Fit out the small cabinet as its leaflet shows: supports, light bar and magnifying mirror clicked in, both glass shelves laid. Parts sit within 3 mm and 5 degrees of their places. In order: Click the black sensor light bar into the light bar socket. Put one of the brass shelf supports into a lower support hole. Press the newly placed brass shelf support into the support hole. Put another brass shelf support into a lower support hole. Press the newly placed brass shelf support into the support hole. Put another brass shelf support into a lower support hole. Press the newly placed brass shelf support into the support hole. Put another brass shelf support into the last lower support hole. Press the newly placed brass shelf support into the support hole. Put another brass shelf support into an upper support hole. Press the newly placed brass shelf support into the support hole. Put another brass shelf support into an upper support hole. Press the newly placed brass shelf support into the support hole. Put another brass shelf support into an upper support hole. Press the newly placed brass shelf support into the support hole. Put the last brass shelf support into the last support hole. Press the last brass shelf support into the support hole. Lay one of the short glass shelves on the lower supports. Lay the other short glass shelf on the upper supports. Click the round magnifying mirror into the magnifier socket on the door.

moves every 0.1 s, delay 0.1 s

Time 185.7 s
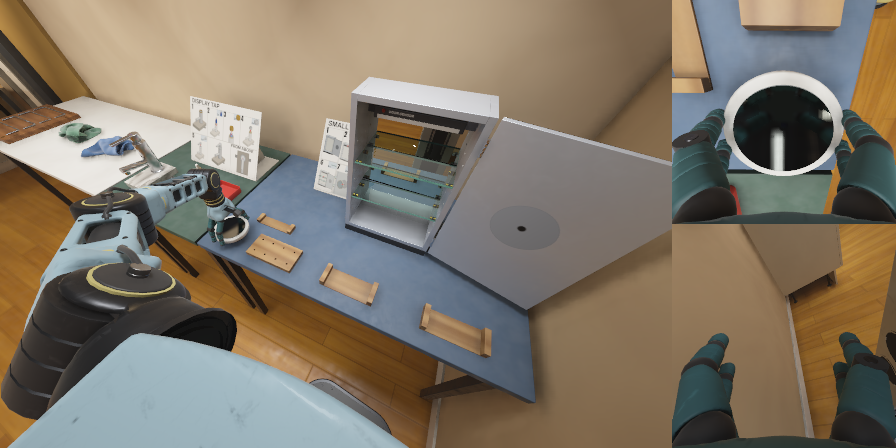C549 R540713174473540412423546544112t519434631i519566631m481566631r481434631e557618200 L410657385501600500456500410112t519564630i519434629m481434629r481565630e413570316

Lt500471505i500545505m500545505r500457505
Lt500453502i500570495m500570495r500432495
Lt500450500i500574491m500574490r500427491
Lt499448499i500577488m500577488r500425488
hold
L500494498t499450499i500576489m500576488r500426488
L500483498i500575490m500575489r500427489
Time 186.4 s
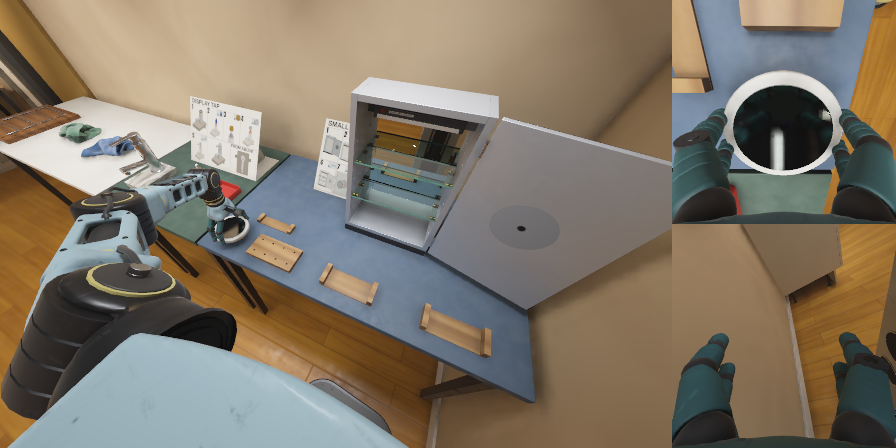C549 R540713174473540412423546544112t519434631i519566631m481566631r481434631e557618201 L410657385500600500456500410111t519562631i519435630m481436630r481563631e413570316

L505474498
L514471497501500501500t499451500i500574491m500574490r500428490
L527474495502500501500
L540479493502500501500
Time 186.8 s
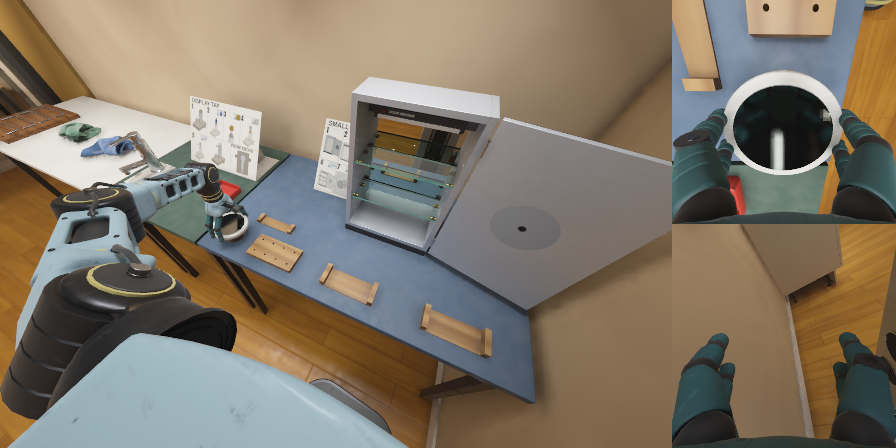C549 R540713174473540412423546544112t519434631i519566631m481566631r481434631e557618200 L412649385500600501456500410111t519562631i519435630m481436630r481563631e409564313

L553483491503500501500t499452500i500573491m500573491r500429491
L562486489503501502500
L568487488504501501500
L571486487505501500500
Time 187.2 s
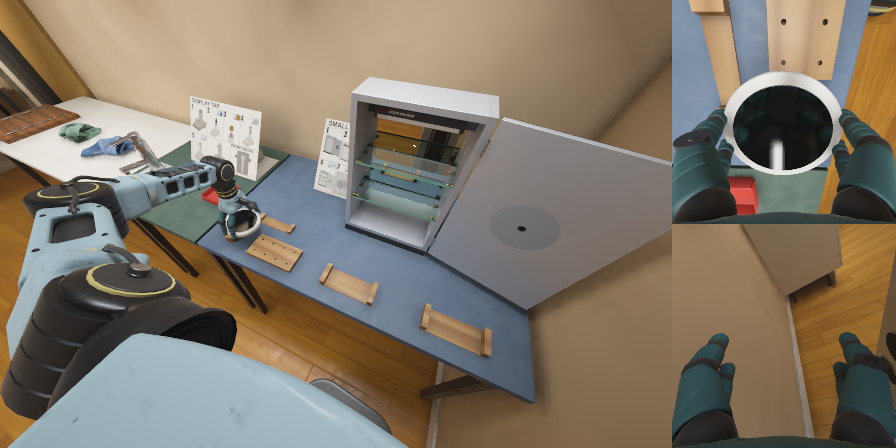C549 R540713174473540412423546544112t519434631i519566631m481566631r481434631e557618200 L430644382497600504456502410111t519562631i519435630m481436630r481563631e407562313

L571485486507501499500
L571485485508501499500
L570484483509501497500
L569483483510501496500
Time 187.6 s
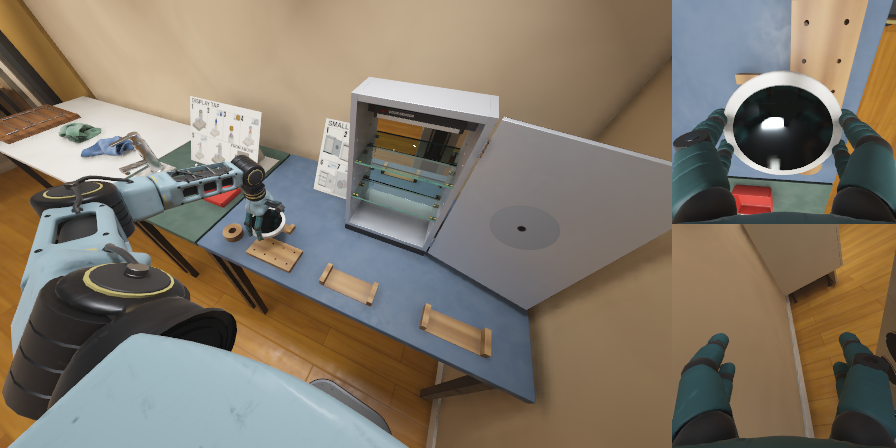C549 R540713174473540412423546544112t519434631i519566631m481566631r481434631e557618200 L453640378498599512455510411111t519562631i519435630m481436630r481563631e409564314

L568482481511501495500e509504508
L568480480513502494500e510506508
L567479479514502492500
L567479478515503491500
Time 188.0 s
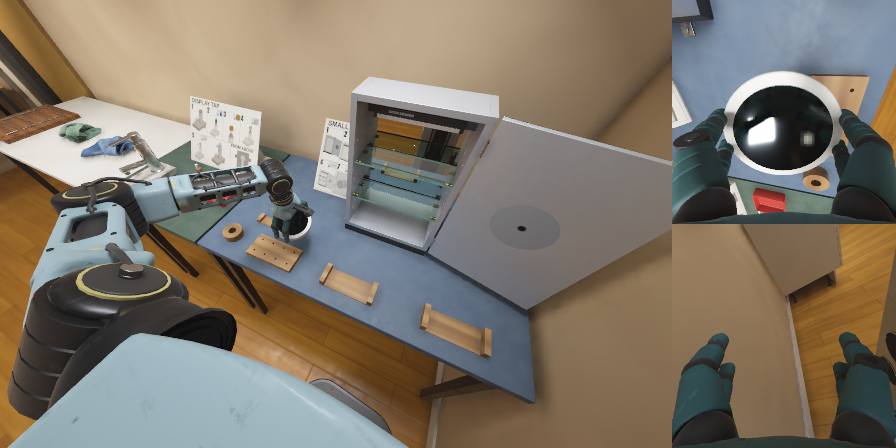C549 R540713174473540412423546545112t519434631i519566631m481566631r481434631e557618200 L476634372503597525454524414111t519562631i519435630m481436630r481563631e413566317

L566479478515503490500
L566479477516503489500
L566479475517503489500
L566479474518504488500
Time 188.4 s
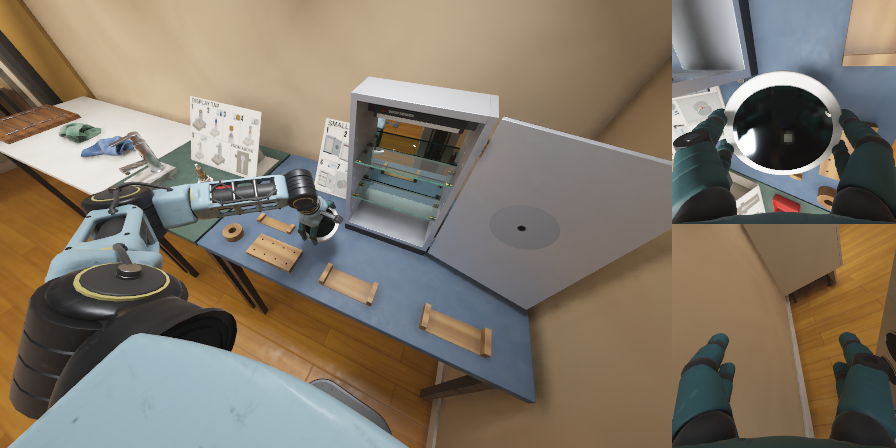C549 R540713174473540412423546544112t519434631i519566631m481566631r481434631e557618200 L499627365515590542456544422111t519562631i519435630m481436630r481563631e419572320

L565480473518504487500
L565480473518505487500e534525507
L564480472519505486500e537525506
L564480471519505486500e540525504
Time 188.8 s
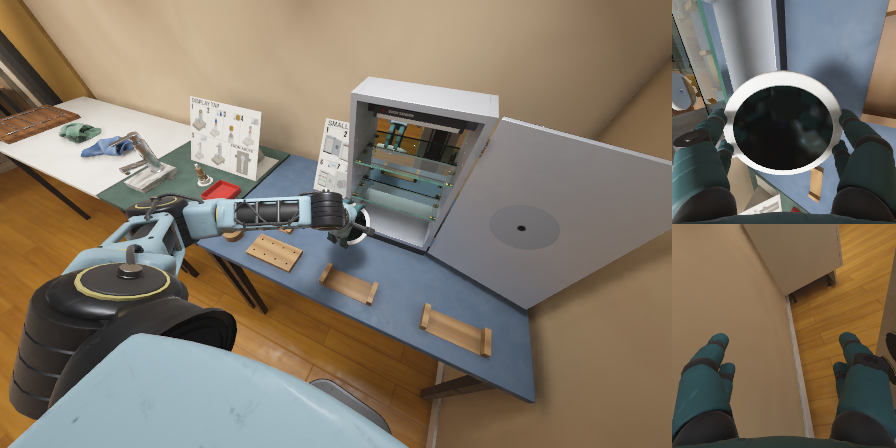C549 R539713174473540412423546544112t519434631i519566631m481566631r481434631e557618200 L521620357529576558460565435111t519562631i519435630m481436630r481563631e430581322

L563480470520505485500
L563479470520506485500
L563479470520506485500
L562479470520506486500e548520494
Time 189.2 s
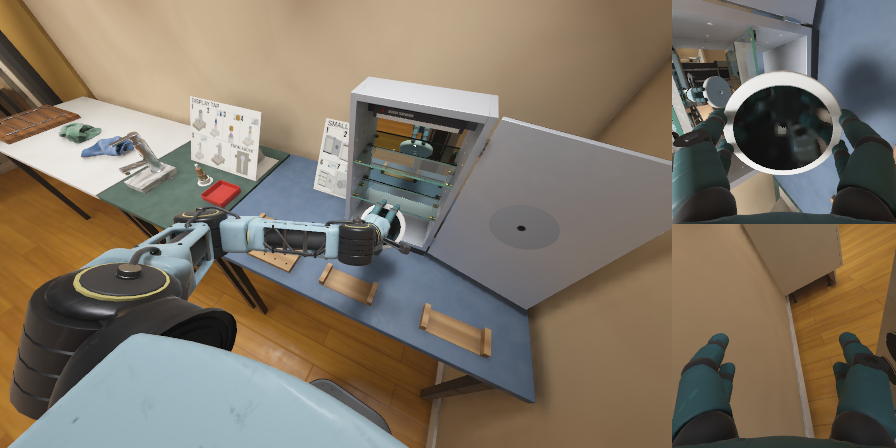C549 R539713174473540412423546545112t519434631i519566631m481566631r481434631e557618200 L542613347544555571470583454111t519562630i519435630m481436630r481563631e445590321

L561479470520506486500r501430491e549516492
L561479470520507486500e549513491
L561478470520507485500e549511488
L561478470520507485500e550507487
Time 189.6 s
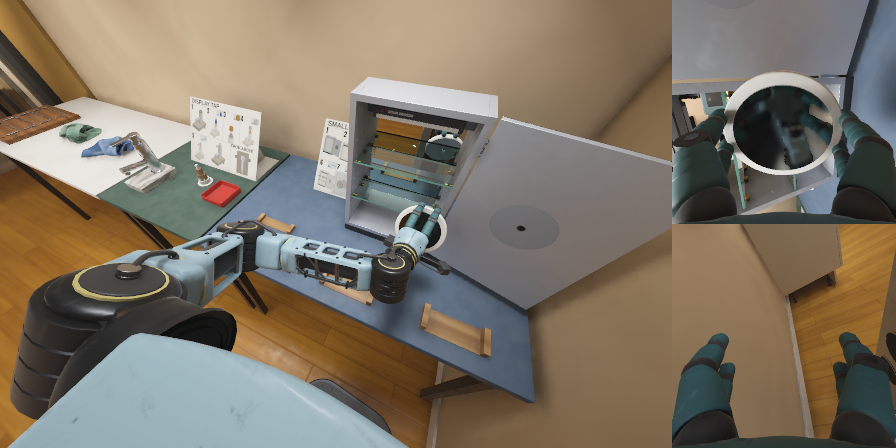C549 R539713174473540412423546545112t519434631i519566631m481566631r481434631e557618200 L563606338556530577483596476111t519562630i519435630m481436630r481563631e462595318

L556479472518506487500
L546483476515506489500
L533487483511504492500
L518493490507503496500
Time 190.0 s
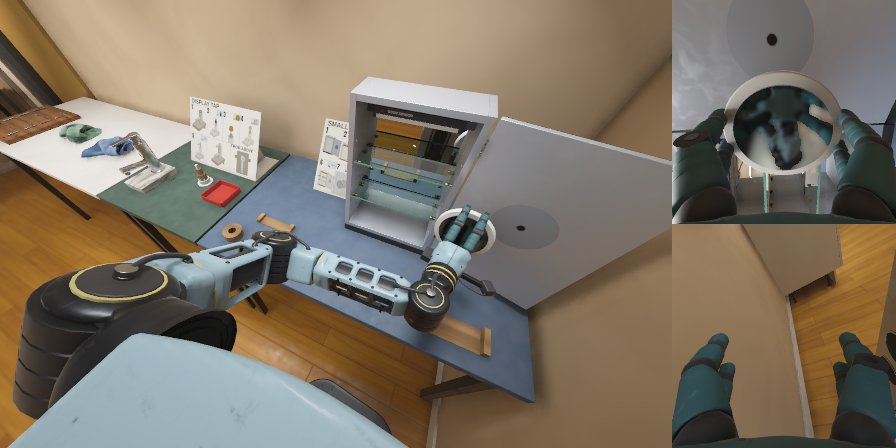C549 R539713174473540412423546545112t519434631i519566631m481566631r481434631e556618200 L581598329564505577497600496111t519562630i519435630m481436630r481563631e476596313

L508497496
hold
hold
hold
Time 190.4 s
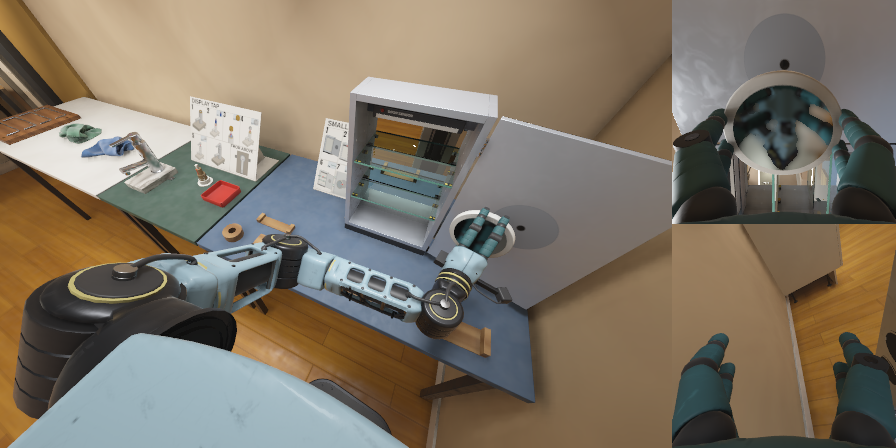C549 R539713174473540412423546545112t519434631i519566631m481566631r481434631e556618200 L585597327565500576500600500111t519562630i519435630m481436630r481563631e478596312

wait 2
L498499500
L497500500
L497500500500500499500
hold
